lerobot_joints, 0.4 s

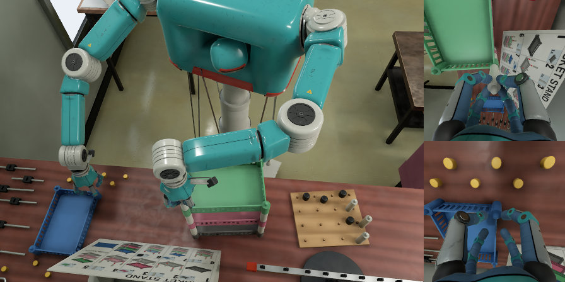R joints 56 38 -79 51 77 -56 -37, 555 -344 80, 11 -4 -99, 45 89 2, 35, tips 0 -24 123, 24 0 123, 0 25 123, -25 0 123. L joints 87 25 -74 65 -90 89 124, 538 71 354, 0 0 -100, 39 92 0, 14, tips 0 13 120, 14 0 120, 0 -14 120, -13 0 120. Torso joints 602. Base. Camera 788 326 1168, -46 -27 -85, -42 91 -6
{"right_j1.pos": 56.1, "right_j2.pos": 38.3, "right_j3.pos": -79.4, "right_j4.pos": 50.7, "right_j5.pos": 77.5, "right_j6.pos": -55.5, "right_j7.pos": -36.5, "right_grip.pos": 28, "right_thumb_x.pos": 0.0, "right_thumb_y.pos": -24.0, "right_thumb_z.pos": 122.9, "right_index_x.pos": 24.3, "right_index_y.pos": 0.0, "right_index_z.pos": 122.8, "right_middle_x.pos": 0.0, "right_middle_y.pos": 24.5, "right_middle_z.pos": 123.2, "right_ring_x.pos": -24.5, "right_ring_y.pos": 0.0, "right_ring_z.pos": 123.1, "left_j1.pos": 86.9, "left_j2.pos": 25.4, "left_j3.pos": -73.7, "left_j4.pos": 65.4, "left_j5.pos": -90.3, "left_j6.pos": 88.7, "left_j7.pos": 123.8, "left_grip.pos": 11, "left_thumb_x.pos": 0.0, "left_thumb_y.pos": 13.2, "left_thumb_z.pos": 120.3, "left_index_x.pos": 14.0, "left_index_y.pos": 0.0, "left_index_z.pos": 119.9, "left_middle_x.pos": 0.0, "left_middle_y.pos": -14.1, "left_middle_z.pos": 120.2, "left_ring_x.pos": -13.3, "left_ring_y.pos": 0.0, "left_ring_z.pos": 120.1, "t1.pos": 602.4, "forward.pos": 0.0, "left.pos": 0.0, "turn_left.pos": 0.0}

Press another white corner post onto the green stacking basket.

{"right_j1.pos": 56.1, "right_j2.pos": 38.2, "right_j3.pos": -79.4, "right_j4.pos": 50.6, "right_j5.pos": 77.5, "right_j6.pos": -55.5, "right_j7.pos": -36.5, "right_grip.pos": 28, "right_thumb_x.pos": 0.0, "right_thumb_y.pos": -24.1, "right_thumb_z.pos": 122.9, "right_index_x.pos": 24.4, "right_index_y.pos": 0.0, "right_index_z.pos": 122.7, "right_middle_x.pos": 0.0, "right_middle_y.pos": 24.3, "right_middle_z.pos": 122.5, "right_ring_x.pos": -24.1, "right_ring_y.pos": 0.0, "right_ring_z.pos": 122.7, "left_j1.pos": 86.7, "left_j2.pos": 25.2, "left_j3.pos": -73.8, "left_j4.pos": 65.1, "left_j5.pos": -90.4, "left_j6.pos": 88.4, "left_j7.pos": 123.7, "left_grip.pos": 16, "left_thumb_x.pos": 0.0, "left_thumb_y.pos": 16.7, "left_thumb_z.pos": 120.7, "left_index_x.pos": 17.0, "left_index_y.pos": 0.0, "left_index_z.pos": 120.6, "left_middle_x.pos": 0.0, "left_middle_y.pos": -16.7, "left_middle_z.pos": 120.8, "left_ring_x.pos": -16.3, "left_ring_y.pos": 0.0, "left_ring_z.pos": 120.9, "t1.pos": 602.5, "forward.pos": 0.0, "left.pos": 0.0, "turn_left.pos": 0.0}
